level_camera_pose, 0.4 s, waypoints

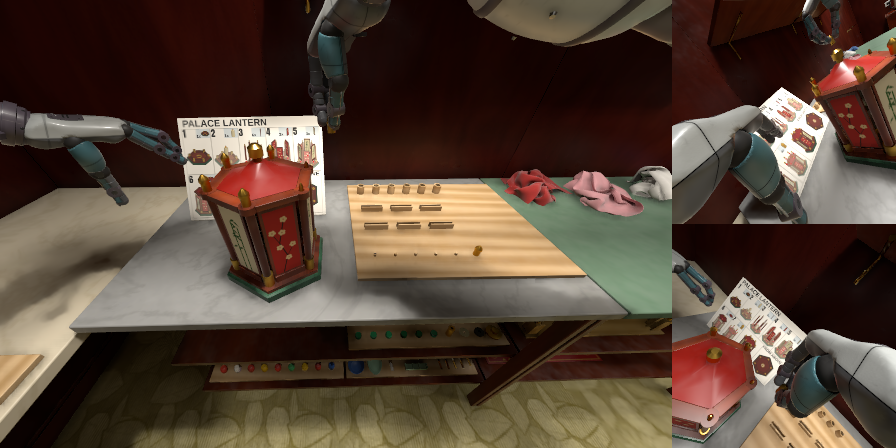R -9 101 435, -1 100 -1, -37 0 93, 6, tips 21 43 152, 34 68 154, 9 71 154. L -408 227 449, 24 94 26, -65 35 -68, 119, tips 22 14 152, 30 -130 154, 6 -130 154. Base. Head -1 39. Camera 433, 0 63 78, 100 0 0
R498525359499600499463500593006t500500500i500500500m500500500 L398557362524594526435535432119t500500500i500500500m500500500 B500500500 E500500

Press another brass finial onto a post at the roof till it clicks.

R485536360499600500463499593000t501514495i499494498m500492497
